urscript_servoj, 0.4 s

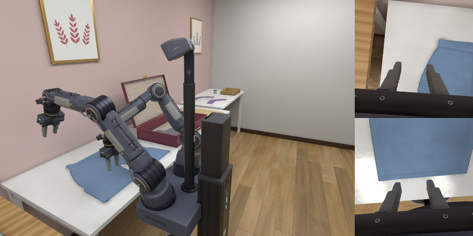R joints -46 46 9 88 -20 65 65, 350 137 920, 0 -1 -100, 0 -100 1, 44. L joints -12 31 -12 55 -15 69 1, 641 263 1102, 43 0 -90, 0 -100 0, 44. Torso joints 444. Base. Camera -432 832 1501, 47 -83 -31, -87 -48 -2
servoj([-0.8097, 0.7959, 0.1485, 1.5339, -0.3508, 1.1338, 1.1317]) # right
rq_move(152) # right
servoj([-0.2082, 0.5453, -0.2008, 0.9605, -0.2556, 1.2098, 0.0164]) # left
rq_move(154) # left
set_torso([0.444])
set_base([0.000, 0.000, 0.0000])

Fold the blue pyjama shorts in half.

servoj([-0.8693, 0.9451, 0.1392, 1.4515, -0.3563, 1.0729, 1.1918]) # right
servoj([-0.2147, 0.5708, -0.2037, 1.0168, -0.2658, 1.0888, 0.0473]) # left
